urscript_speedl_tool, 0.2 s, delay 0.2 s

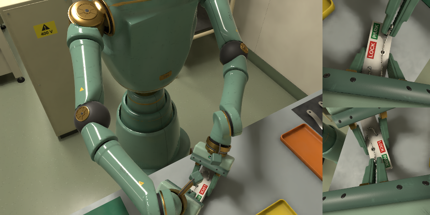R 80 749 348, 39 76 52, 79 0 -61, 5. L 116 783 388, -31 82 -48, -85 -2 52, 45. Camera 1645, 0 75 67, 100 0 0

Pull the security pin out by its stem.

speedl(in_tool([0.016, -0.001, -0.021, 0.00, 0.00, 0.00]), a=5) # right
rq_move(255) # right
speedl(in_tool([-0.005, 0.001, 0.009, 0.00, 0.00, 0.00]), a=5) # left
rq_move(174) # left
